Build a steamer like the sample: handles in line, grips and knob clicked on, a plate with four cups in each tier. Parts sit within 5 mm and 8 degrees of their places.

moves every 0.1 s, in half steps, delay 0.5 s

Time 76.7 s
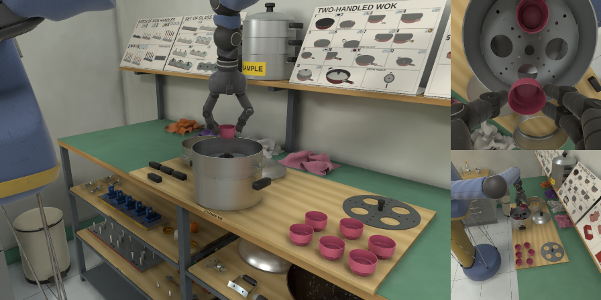C518 R503565506500598521400501499047t500464677i515534679m485534678e552449398

R498498499
hold
hold
hold
R494514502498500499500
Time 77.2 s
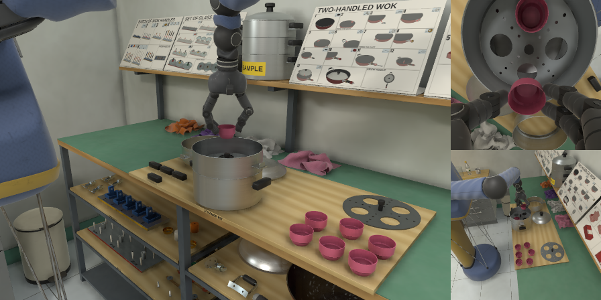C518 R503564506500598521400500499047t500464677i515534679m485534678e553449398

R494534502496500499500
R494550502
R498558501e505532511
R498554499e504532509
R496544499
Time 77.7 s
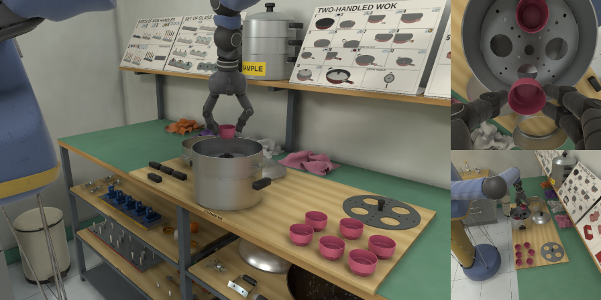C518 R503565506500598521400501499047t500464677i515534679m485534678e553449398

R495534497
R496524499t500501500m500500499
R496512499t500501500i500499500m500499500
Rt500499500i500501500m500501500
Rt500498500i500503501m500503501
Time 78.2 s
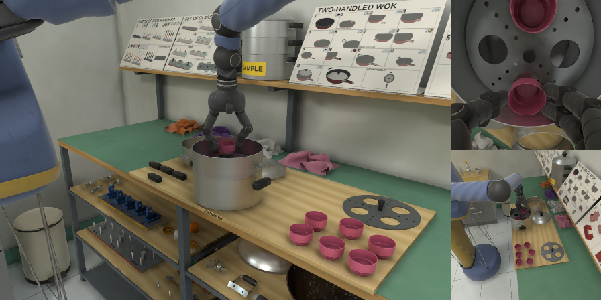C518 R503579507500598519400501499047t500464677i515534679m485534678e553456403

Rt500496500i500505500m500504500
Rt500496500i500506500m500505500
Rt500496500i500508500m500507500
Ri500508501m500507500
R496498501i500508501m500506500
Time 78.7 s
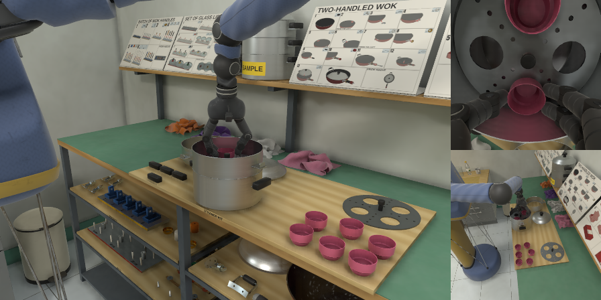C518 R503584506500598519400500499048t500463677i515534678m485534678e554460404

Rm500505500
R496494501
R496476501
R496452501i500501500
R497418497i500498500e492450484
